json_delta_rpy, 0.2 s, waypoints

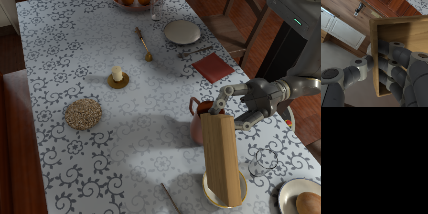R 595 299 263, 100 -1 -5, -2 85 -52, 0, tips 0 -12 175, 30 9 177, 0 11 178, -30 14 178. Camera 879 551 800, -23 -51 -83, -92 39 2

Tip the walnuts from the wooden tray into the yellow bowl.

{"arm": {"position": {"x": 0.1, "y": 0.2, "z": -0.1}, "rotation": {"roll": 0.4, "pitch": -0.6, "yaw": 0.0}, "thumb": {"thumb_x": 0.0, "thumb_y": 18.5, "thumb_z": -8.6}, "index": {"index_x": 0.0, "index_y": -7.1, "index_z": -3.0}, "middle": {"middle_x": 0.0, "middle_y": -12.6, "middle_z": -5.8}, "ring": {"ring_x": 0.0, "ring_y": -19.6, "ring_z": -8.9}}}
